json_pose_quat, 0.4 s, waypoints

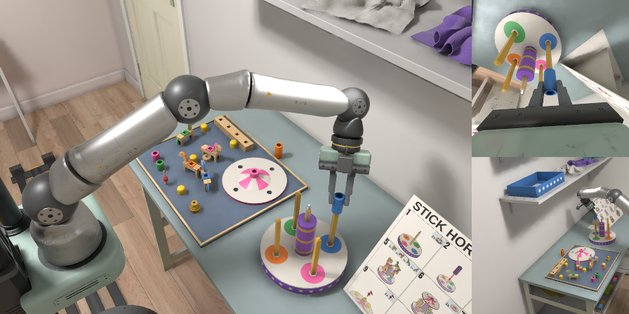R 600 -334 988, -33 -33 -88, 70 -71 0, 24. Camera 55 -749 1708, 40 63 -67, 83 -56 -3
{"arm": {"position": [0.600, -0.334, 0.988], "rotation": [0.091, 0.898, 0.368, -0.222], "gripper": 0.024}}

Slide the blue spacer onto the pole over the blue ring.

{"arm": {"position": [0.599, -0.335, 0.914], "gripper": 0.000}}
